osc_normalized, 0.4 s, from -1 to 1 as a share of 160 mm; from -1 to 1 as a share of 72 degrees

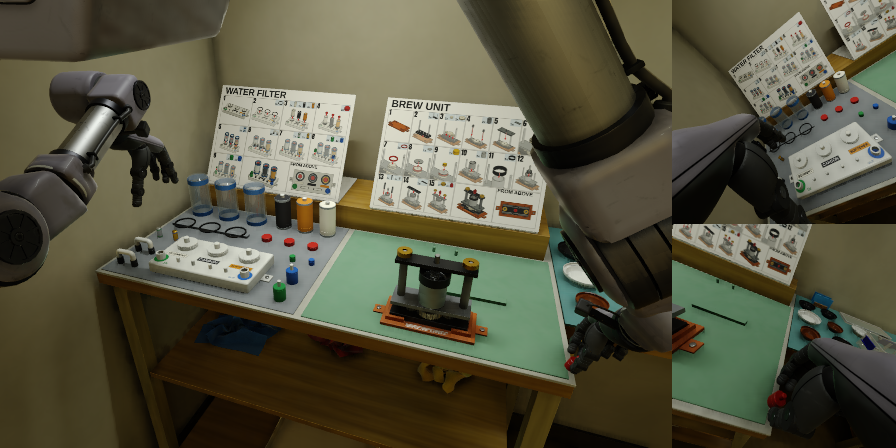R 346 -578 23, 5 23 -97, 95 -32 -3, 30, tips 15 24 124, 23 70 125, 5 69 125, -11 40 67, -27 38 59. L 436 224 236, 0 0 -100, -100 0 0, 96, tips 15 12 123, 26 -105 124, 5 -106 125, -16 -106 122, -40 -102 103. Base. Camera -264 -261 569, 87 15 -47, 18 -98 1

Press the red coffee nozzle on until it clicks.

[0.000, 0.005, -0.032, 0.000, 0.000, 0.000, 0.38, 0.000, 0.000, 0.000, 0.000, 0.000, 0.000, 0.000, 0.000, 0.000, 0.000, 0.000, 0.000, 0.000, 0.000, 0.000, 0.000, 0.000, 0.000, 0.000, 0.000, 0.000, -1.00, 0.000, 0.000, 0.000, 0.000, 0.000, 0.000, 0.000, 0.000, 0.000, 0.000, 0.000, 0.000, 0.000, 0.000, 0.000, 0.000, 0.000, 0.000]
